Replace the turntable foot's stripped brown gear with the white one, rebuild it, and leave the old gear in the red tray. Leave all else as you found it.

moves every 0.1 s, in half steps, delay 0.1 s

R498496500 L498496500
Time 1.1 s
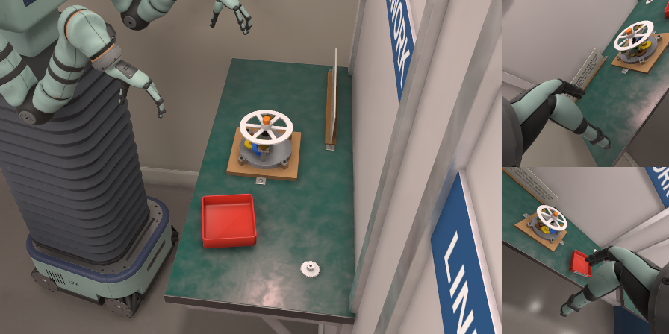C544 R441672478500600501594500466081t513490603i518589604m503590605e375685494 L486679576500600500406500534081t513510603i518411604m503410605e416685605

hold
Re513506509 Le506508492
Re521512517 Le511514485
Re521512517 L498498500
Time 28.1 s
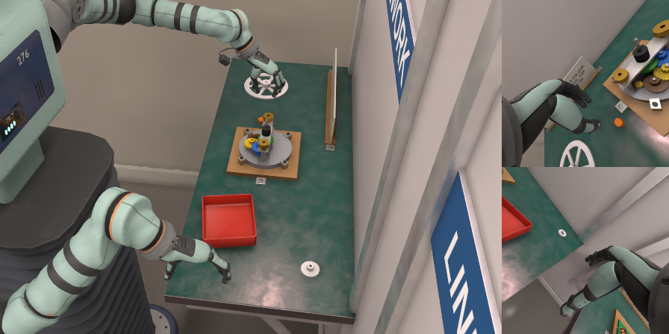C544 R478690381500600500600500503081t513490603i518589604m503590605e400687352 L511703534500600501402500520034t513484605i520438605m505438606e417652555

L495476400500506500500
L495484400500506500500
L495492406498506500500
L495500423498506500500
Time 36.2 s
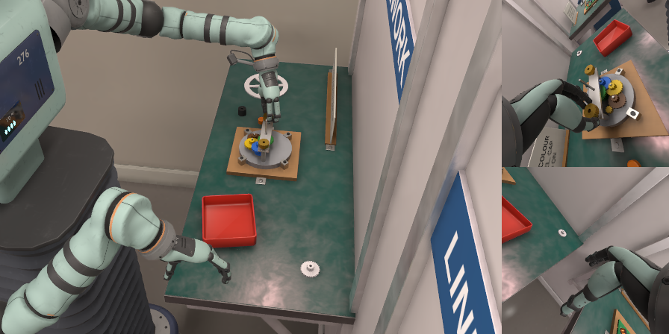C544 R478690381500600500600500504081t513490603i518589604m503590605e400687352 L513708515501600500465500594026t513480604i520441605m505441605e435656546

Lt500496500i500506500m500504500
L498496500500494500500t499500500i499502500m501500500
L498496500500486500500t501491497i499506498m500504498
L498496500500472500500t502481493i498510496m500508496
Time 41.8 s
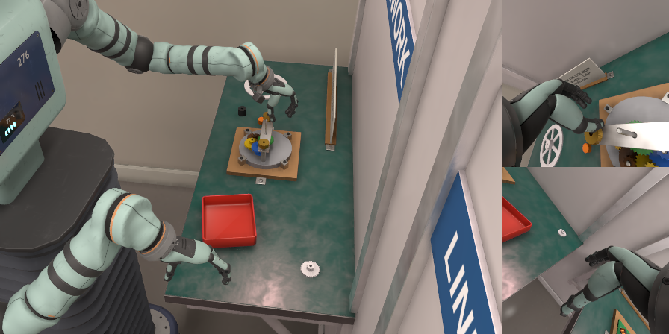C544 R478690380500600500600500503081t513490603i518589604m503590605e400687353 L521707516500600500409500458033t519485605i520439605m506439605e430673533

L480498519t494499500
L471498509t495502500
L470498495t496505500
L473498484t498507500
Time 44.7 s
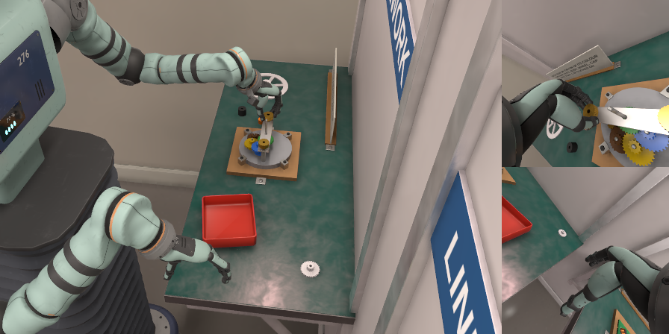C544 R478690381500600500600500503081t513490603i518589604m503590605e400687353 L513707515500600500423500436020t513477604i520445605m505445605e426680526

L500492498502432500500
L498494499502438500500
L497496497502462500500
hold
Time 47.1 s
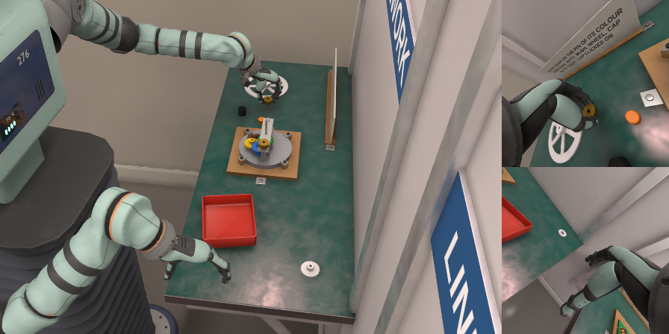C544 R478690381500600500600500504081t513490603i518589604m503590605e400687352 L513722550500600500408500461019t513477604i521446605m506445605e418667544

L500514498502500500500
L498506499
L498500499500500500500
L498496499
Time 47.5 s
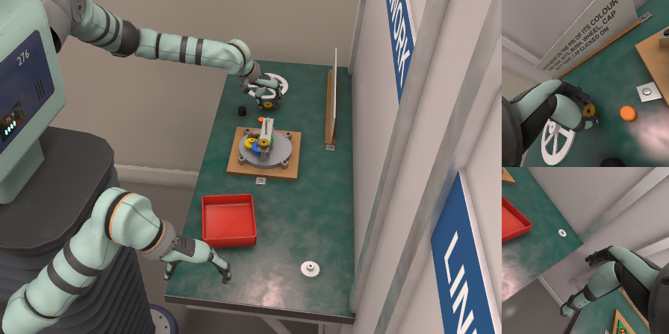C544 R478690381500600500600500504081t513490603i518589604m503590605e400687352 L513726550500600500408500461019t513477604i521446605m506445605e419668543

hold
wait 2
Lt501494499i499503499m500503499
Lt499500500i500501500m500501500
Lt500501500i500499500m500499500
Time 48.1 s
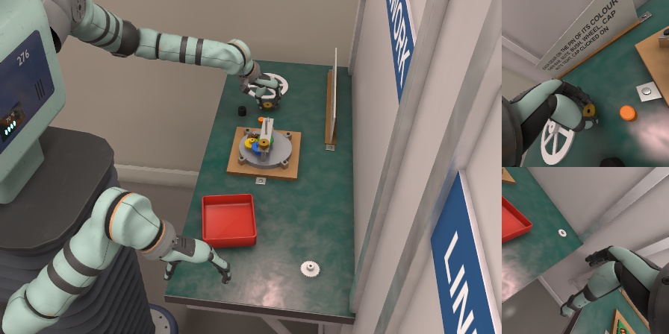C544 R478690381500600500600500504081t513490603i518589604m503590605e400687352 L513726550500600500408500461020t513478605i521445605m506445605e419668543

Lt500501500i500498500m500498500
L498494499t500501500i500497500m500497500
L498490499t500502500i500497500m500497500
L498482499t500506500i500493500m500494500
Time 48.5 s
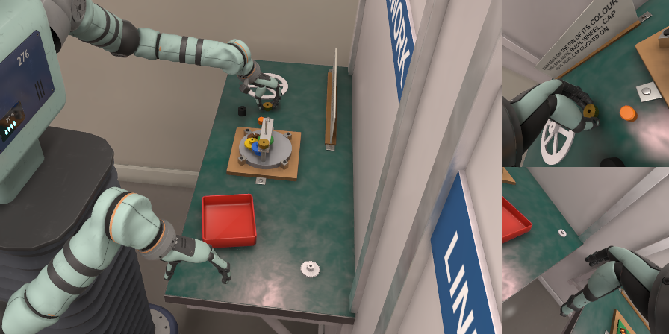C544 R478690381500600500600500504081t513490603i518589604m503590605e400687352 L513726550500600500408500461024t512480605i521443605m506443605e419668543

L498476499t500505500
L499472494500506500500i499496500
L497470488500512500500
L495470481500520500500
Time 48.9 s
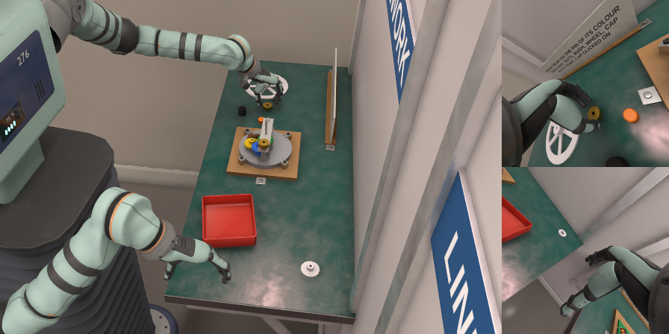C544 R478690381500600500600500504081t513490603i518589604m503590605e400687352 L513722549500600500407500463035t512485605i521437605m506437606e418667544

L496470474500528500500
L496472468500534500500
L496472466500538500500
L496470466500538500500
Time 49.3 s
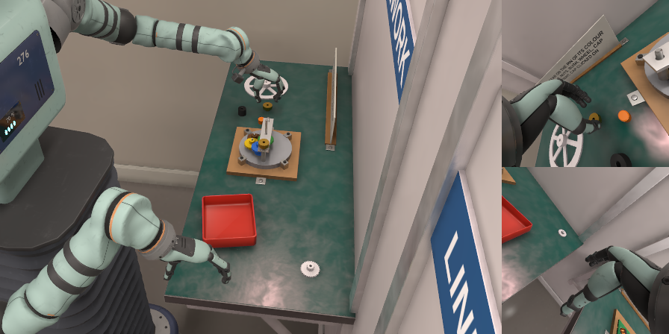C544 R478690381500600500600500504081t513490603i518589604m503590605e400687352 L513716544500600500402500482035t512485605i520437605m506437606e417662548

L498472466500538500500
L498472466498538500500
L496470466498538500500
L496470466500538500500
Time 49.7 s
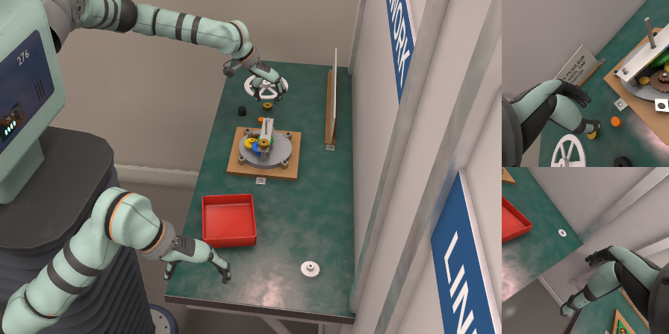C544 R478690381500600500600500504081t513490603i518589604m503590605e400687352 L513710537500600500401500512035t512485605i520437605m506437606e418656552

L496472466500538500500
L496472466498538500500
L496472466498538500500
L496472466500538500500
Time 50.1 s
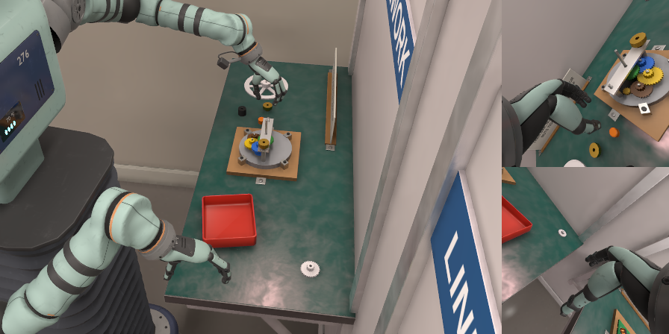C544 R478690381500600500600500504081t513490603i518589604m503590605e400687352 L512704528500600500410500544035t512485605i520437605m506437606e422650555

L496472466500538500500
L496472466500538500500
L496472466500538500500
L496474466500538500500
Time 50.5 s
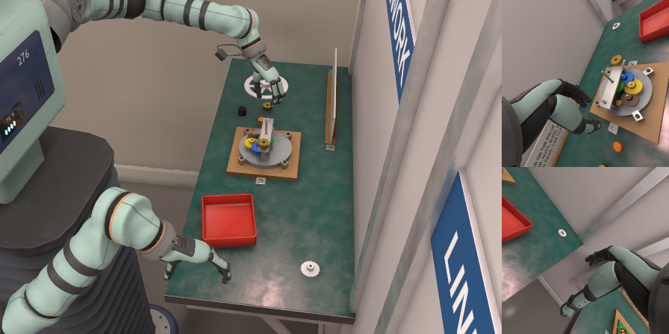C544 R478690381500600500600500504081t513490603i518589604m503590605e400687352 L512699522501600500424500565035t512485605i520437605m506437606e425648555

L496476466500538500500
L496478466500538500500
L496480466499536502500
L496484466499536502500
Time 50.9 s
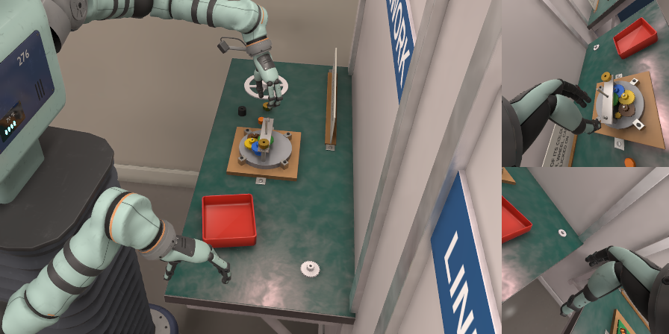C544 R478690381500600500600500504081t513490603i518589604m503590605e400687352 L511695515501600501447500585035t512485605i520437605m506437606e430647553

L496486466500538500500
L496488466500538500500
L496490466500538500500
L496492466500538500500
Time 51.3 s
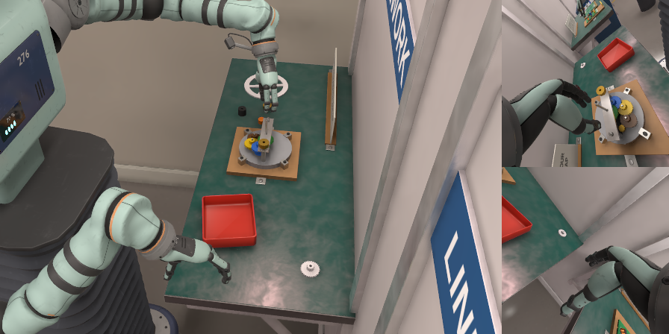C544 R478690381500600500600500504081t513490603i518589604m503590605e400687353 L510692507500600500473500596035t512485605i520437605m506437606e437647550

L496494466500536500500
L496496466500536500500
L496498466500538500500
L496502466500538500500
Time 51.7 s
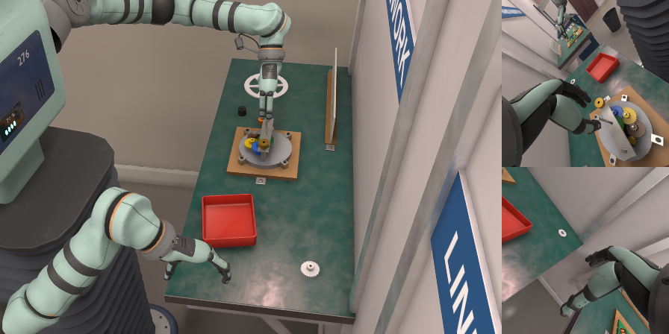C544 R478690381500600500600500503081t513490603i518589604m503590605e400687353 L510692500500600500502500600035t512485605i520437605m506437606e445648546

L496506466500538500500
L496514466500536500500
L497520470502532500500
L497528478502524500500
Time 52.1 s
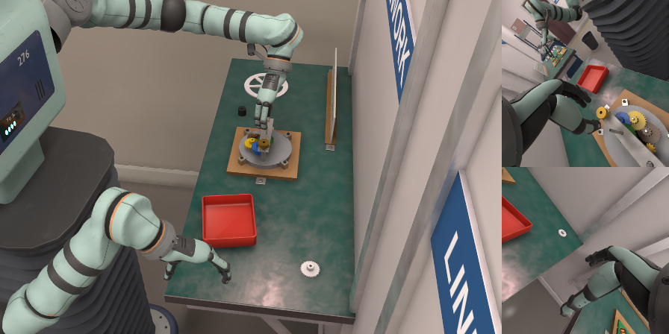C544 R478690381500600500600500503081t513490603i518589604m503590605e400687353 L510695492500600500534500594035t512485605i520437605m506437606e453650537

L497536486500514500500
L496538493
L498536499
L498528499
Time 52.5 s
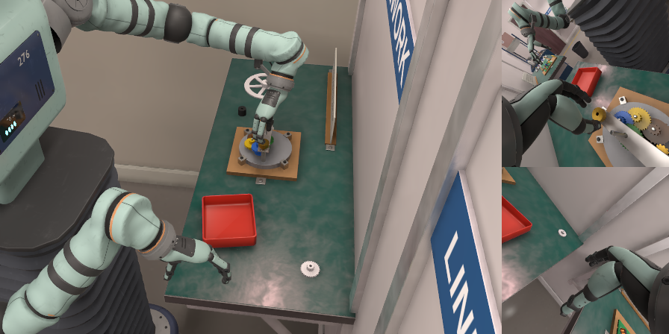C544 R478690381500600500600500504081t513490603i518589604m503590605e400687353 L509702489500600500543500590035t512485605i520437605m506437606e454653534

L498520499
L498510499
hold
hold
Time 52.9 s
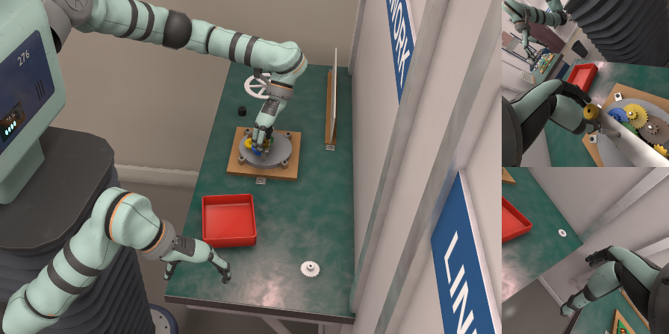C544 R478690381500600500600500504081t513490603i518589604m503590605e400687353 L509708489500600500543500590035t512485605i520437605m506437606e454656532

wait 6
Lt500493500i500505500m500506500
hold
Li500505500m500506500
Lt500494500i500506500m500506500
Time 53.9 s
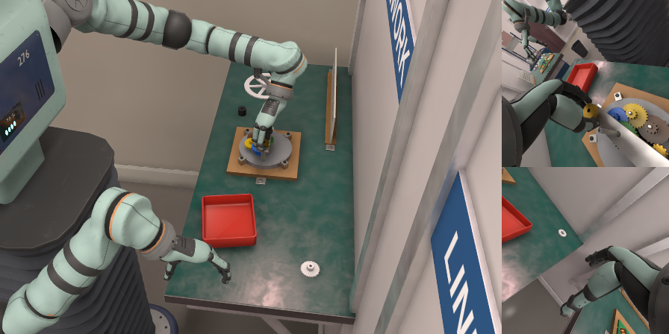C544 R478690381500600500600500504081t513490603i518589604m503590605e400687353 L509708490500600500542500591026t512480605i520441605m506442606e454656532

Lt500495500i500506500m500501500
Li500501500m500500499
L498496500500496500500t501492497i499505498m499506497
L498496500500486500500t502483494i499509497m499511496
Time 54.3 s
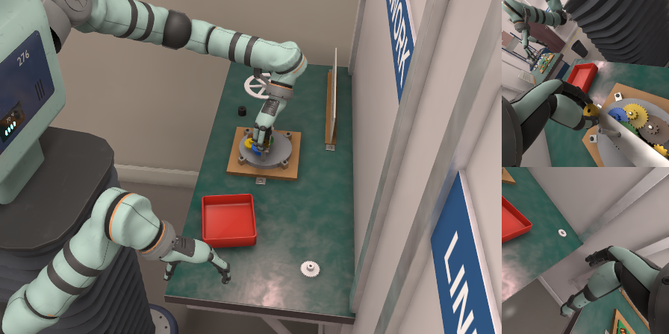C544 R478690381500600500600500504081t513490603i518589604m503590605e400687353 L509708489500600500542500591022t512477605i520443606m506442606e454656532

L498496500500470500500t502483494i499510497
L496496501500458500500t502483494i498511497m500511496
L497496503500452498500t502481493i498512496m500512495e462514520
L497496503500446498500t502478492i498513496m500513495
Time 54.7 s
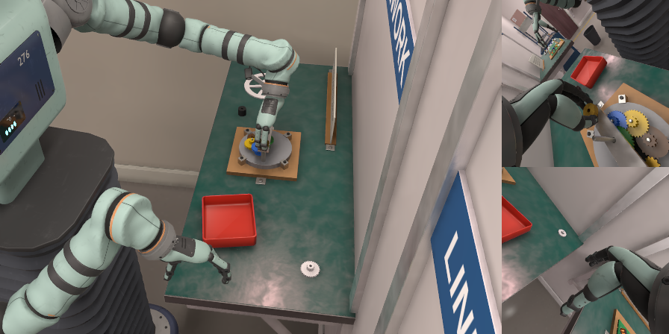C544 R478690381500600500600500504081t513490603i518589604m503590605e400687353 L509708490500600500518500598019t513475604i520444605m505444605e450657535

L496496501500424500500
L498496500500402500500
L498496499500394500500t503477491e437516526
L497496497500394498500
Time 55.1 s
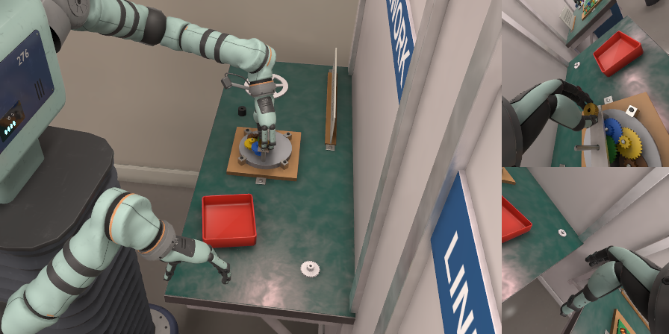C544 R478690381500600500600500504081t513490603i518589604m503590605e399687352 L509708490499600501457499590018t513475604i521444605m506444605e438659542

L497496497500392498500e452538491
L499494494498400499500
L499494496499438496500
L499494496500478498500
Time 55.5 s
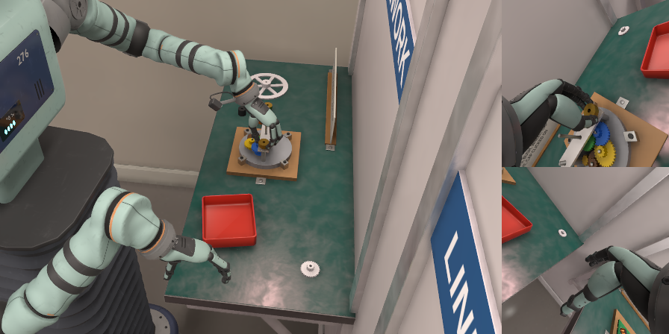C544 R478690381500600500600500504081t513490603i518589604m503590605e400687352 L509708489500600500407500537018t513476604i521445605m506445605e428667541

hold
hold
Lt502481493i498509497m499509496
L499496496500498500500t501494498i499503499m500503499
L507498494t500501500i500499500m500499500
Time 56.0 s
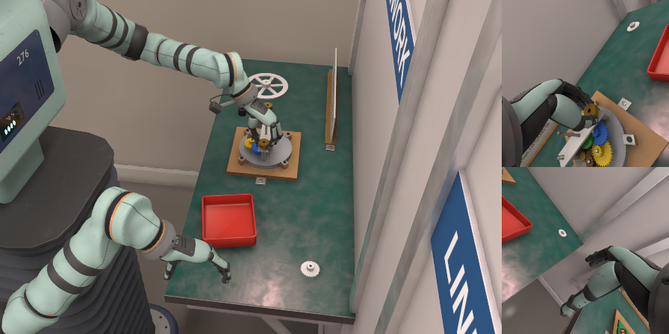C544 R478690381500600500600500504081t513490603i518589604m503590605e400687352 L509708489500600500406500533019t512476604i521445605m505445605e427669539

L514498490502502500500t500501500i500498500m500498500
L514498480t500499500i501497500m500497500
L512498474500500500500t501497499i500496500m500496500
L519498477t501497499i500495500m500495500
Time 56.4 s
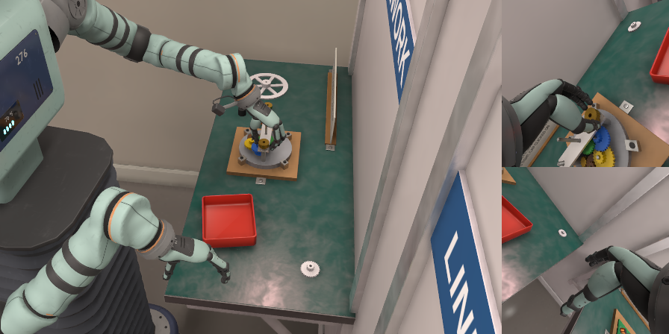C544 R478689381500600500600500504081t513490603i518589604m503590605e400687352 L511708487500600500406500533030t511486605i521444605m505444605e430669537

L527500483t500494499
L528500495t498493499
L525498510t496493499i499499500
L516496523
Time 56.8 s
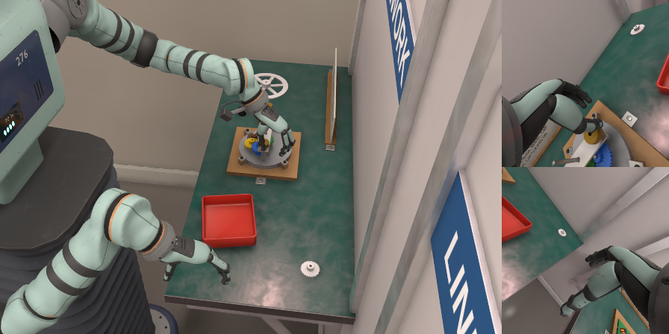C544 R478690380500600500600500503081t513490603i518589604m503590605e400687352 L517708484500600500406500533031t517482604i521439605m505439605e435670534

L504496526t495498499
L490498525t496501500
L479498522t496504500
L470498512t498507501
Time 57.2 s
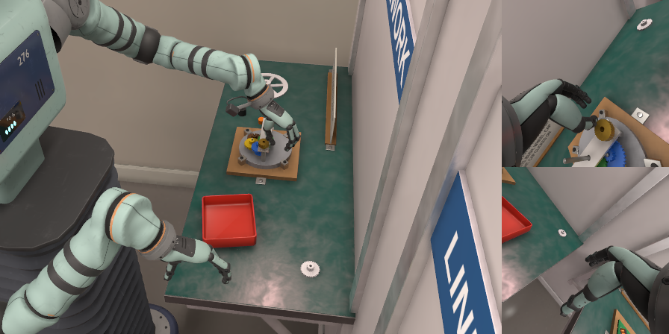C544 R478690381500600500600500504081t513490603i518589604m503590605e400687352 L518708488500600500406500533024t512476603i520439605m505439605e434668536

L467498498t501509502
L472498486t504509502
L482498478t505507502
L495498472t506503501
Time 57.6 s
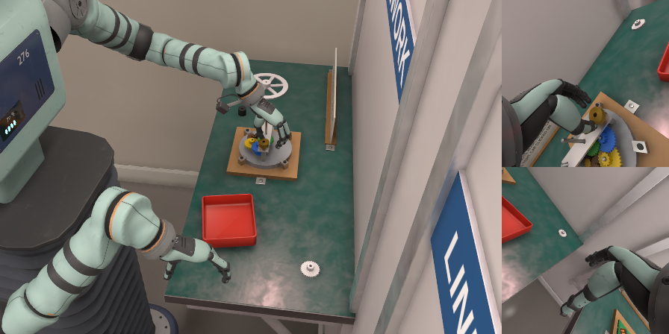C544 R478690381500600500600500504081t513490603i518589604m503590605e400687353 L512708489500600500406500533032t507483604i520439605m505439605e430668538

L509498471t506500500
L520498481t505496500
L527496491t503493500
L526496504t500492500
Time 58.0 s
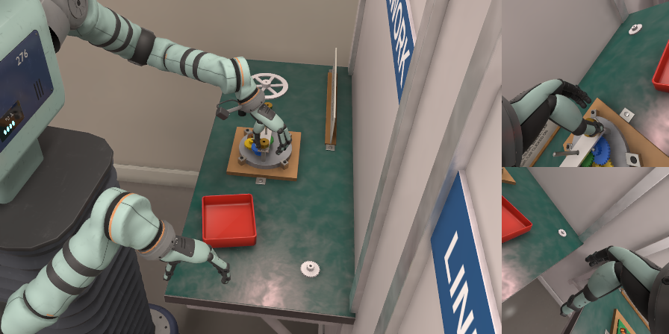C544 R478690381500600500600500503081t513490603i518589604m503590605e400687352 L514708484500600500406500533039t515490605i520439605m505439605e433670535

L520496515t497492499
L508498525t494495499
L495498528t493498499
L482498525t493502500
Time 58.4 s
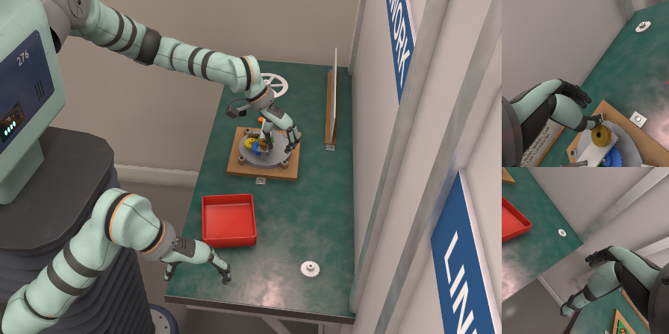C544 R478690380500600500600500504081t513490603i518589604m503590605e400687352 L518708487500600500406500533025t517477604i520439605m505439605e435668536

L473498517t495506501
L468498504t498510502
L467498492t501512502e478510501
L476498479t505511502
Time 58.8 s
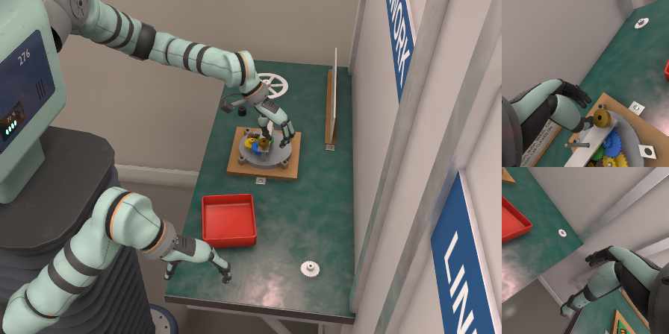C544 R478690381500600500600500504081t513490603i518589604m503590605e400687353 L515707490500600500406500533025t506476603i520439605m505439605e431668538

L489498472t508506501
L505498470t508501501
L519498477t506497500
L526498489t503495500
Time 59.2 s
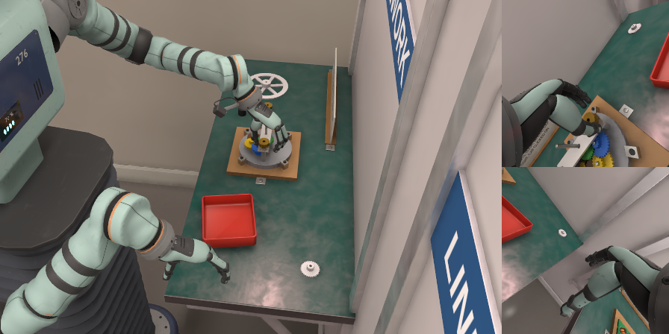C544 R478690381500600500600500503081t513490603i518589604m503590605e400687352 L512707485500600500406500533039t512490605i520439605m505439605e431670536

L527498501t500493500
L520496514t498494500
L510496522t496496500
L499496527t495499499
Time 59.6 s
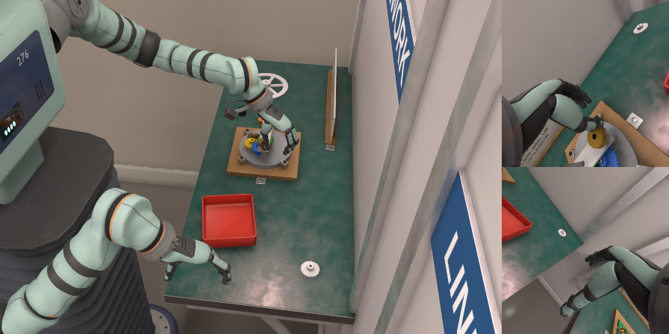C544 R478690380500600500600500503081t513490603i518589604m503590605e400687352 L518707485500600500406500533030t518481605i520439605m505439605e435669534

L486498526t494501500
L474498519t495505500
L467498508t497508501
L467500494t501511501
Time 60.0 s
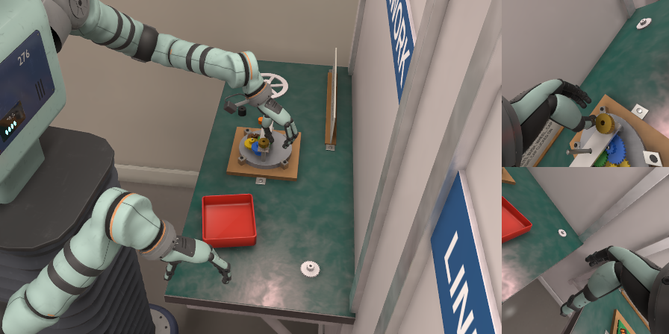C544 R478690381500600500600500504081t513490603i518589604m503590605e400687352 L517707490500600500406500533023t510474603i520439605m505439605e433668537

L471498485t504509501
L474496488t506505501
L479496497t506501501
L486496501t503498500
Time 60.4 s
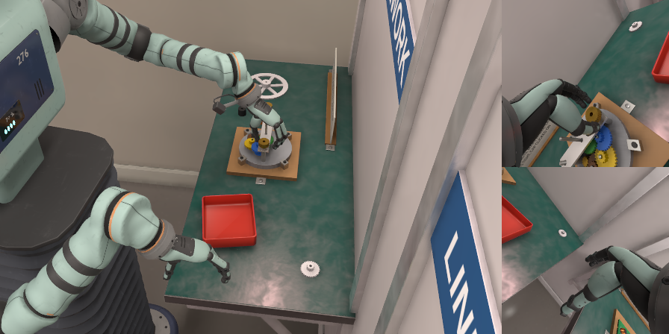C544 R478690381500600500600500504081t513490603i518589604m503590605e400687352 L511707489500600500406500533035t511487604i520439605m505439605e429669538

Lt501496500
hold
L498498500t499497500
hold
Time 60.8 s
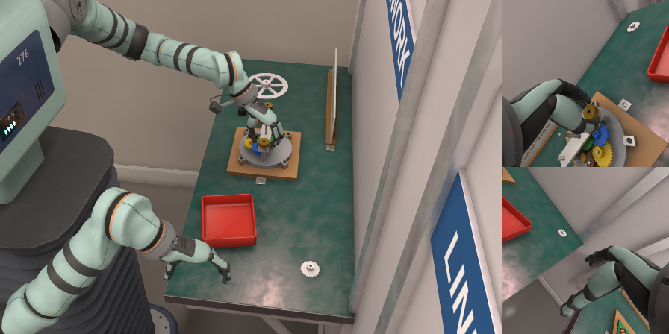C544 R478690381500600500600500504081t513490603i518589604m503590605e400687352 L509707489500600500406500533033t513484605i520439605m505439605e427669539

hold
Lt500497500i500502500m500502500
L498496499500498500500t500495500i500504500m500505500
Li500504500
L498496499500496500500t500495500i500504500m500505500
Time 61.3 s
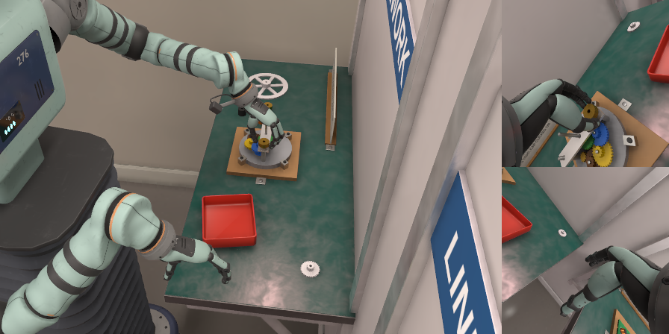C544 R478690381500600500600500504081t513490603i518589604m503590605e400687352 L509707489500600500405500532026t513480605i520441605m505442605e427669539

L498496499500492498500t500495500i500504500m500505500
L498496499500488498500t500501500i500504500m500500499
L498496499500468500500t500499499i501500500m500501499
L498494499500446500500t500491497i500502499m500504498
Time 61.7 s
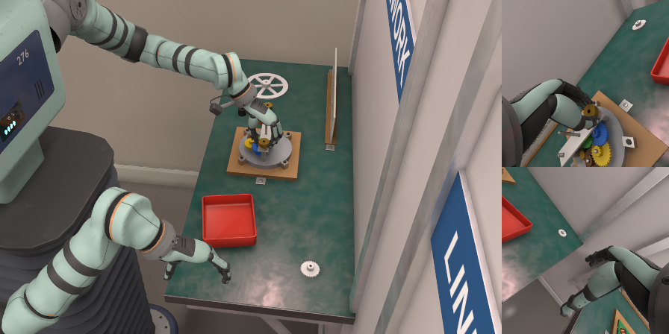C544 R478690381500600500600500504081t513490603i518589604m503590605e400687352 L509707489500600500404500527022t513479605i520444605m505444606e427670538

L498494499500436500500t501483495i499505498m500508498
L500492498502432500500t502478493i498509497m499510496
L500492498502432500500t502480494
L498492499500438500500t502481494m499511496
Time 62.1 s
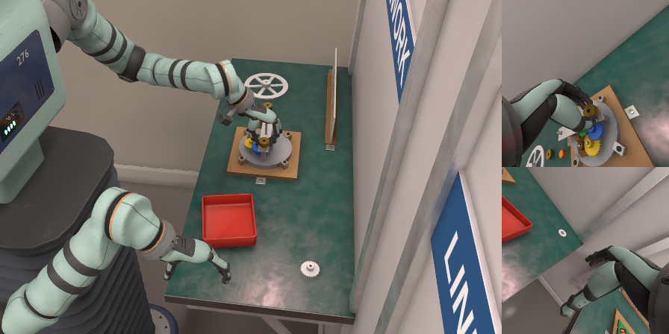C544 R478690381500600500600500503081t513490603i518589604m503590605e400687353 L509706489500600500403500475019t513476604i520444605m505444605e427681522

L498494499502462500500i499509498
hold
Lt501484495i499508498m500509497
L498496499500500500500t501487496i499506498m501507497
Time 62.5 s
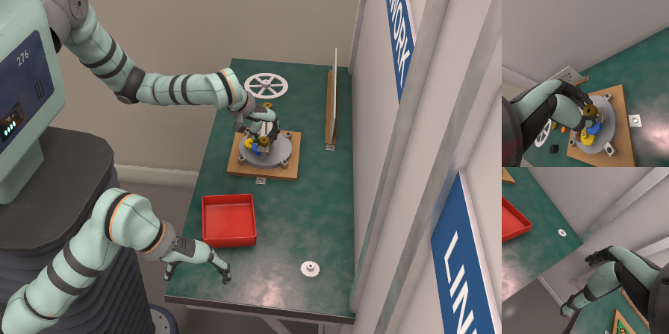C544 R478690380500600500600500504081t513490603i518589604m503590605e400687353 L509706489500600500411500454019t513476604i520445605m504444605e427684515

L498496499
Lt500488497m500507498
L498486500t500489497i499505499m500506498
L498474499t500490497i499504499
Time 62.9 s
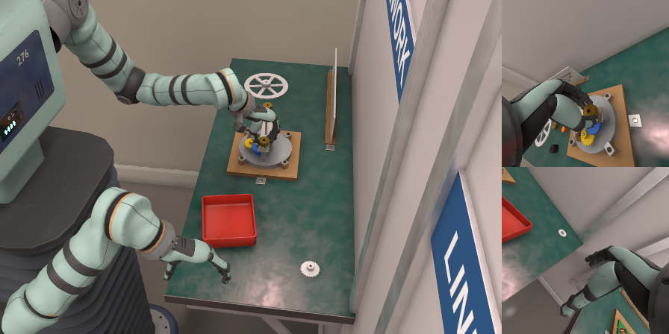C544 R478690381500600500600500504081t513490603i518589604m503590605e400687352 L509706489500600500411500453019t513476604i520444605m506444605e427684515

L491468488500506500500
L483470475500514500500t501491498m500505498
L474486461500522500500t501490497m500506498
L466508449500528500500t501489497i500505499
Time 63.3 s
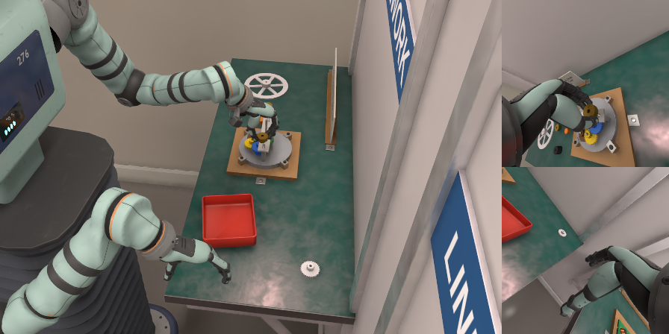C544 R478690381500600500600500504081t513490603i518589604m503590605e400687352 L508700486500600500409500458020t513477604i520444605m506444605e428685513

L465532445500530500500t501487497
L466552449500528500500t501488497m499507498
L471564460500524500500e483494529
L480568470498518500500e488494526
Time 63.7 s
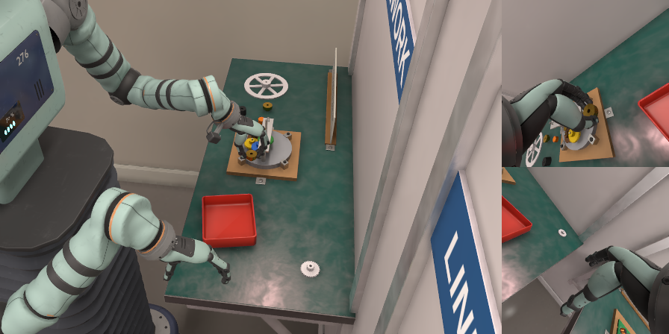C544 R478690381500600500600500504081t513490603i518589604m503590605e400687352 L501707475500600501402500478020t513476604i520444605m506444605e423685516

L490566484e491496515
L495558495
L498540500
L498522500
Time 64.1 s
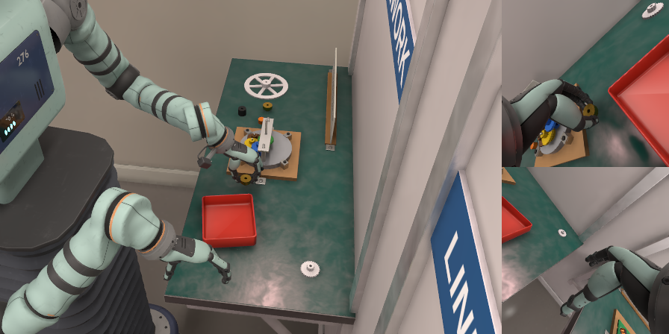C544 R478690381500600500600500504081t513490603i518589604m503590605e400687353 L498722470500600500401500486020t513476604i520444605m505444605e421684519

L498508500t501491498i499504499m500506498
Lt500493498m500505498
hold
Lt500492498
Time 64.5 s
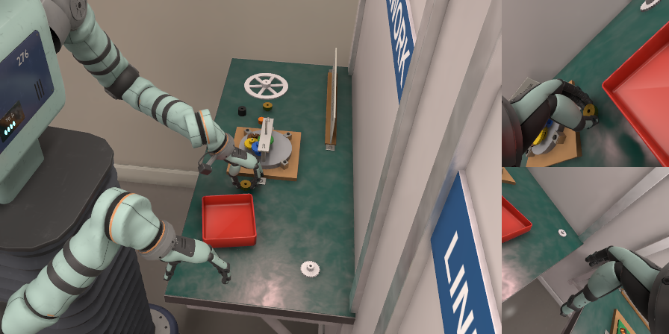C544 R478690381500600500600500504081t513490603i518589604m503590605e400687353 L498726471500600500401500486020t513477604i520444605m505444605e421684519

Lt500494499i499502499m500503499
Lt500498500i500501500m500501500
Lt500501500i500499500m500499500
Lt500501500i500498500m500498500
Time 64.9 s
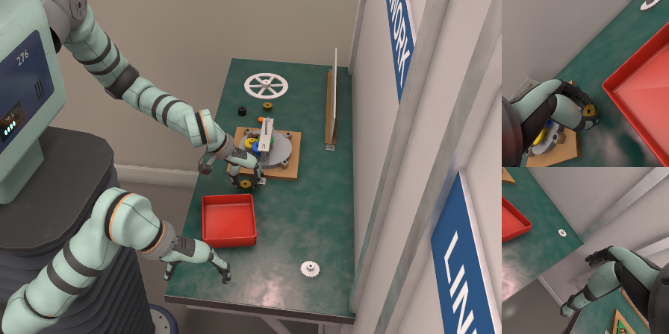C544 R478690381500600500600500504081t513490603i518589604m503590605e400687353 L498726471500600500401500486021t513478605i520444605m505444605e421684519

Lt500502500i500498500m500498500
Lt500502500i500497500m500497500
L498492500t500505500i500494500m500494500
L498478500t500506500i500494500m500494500
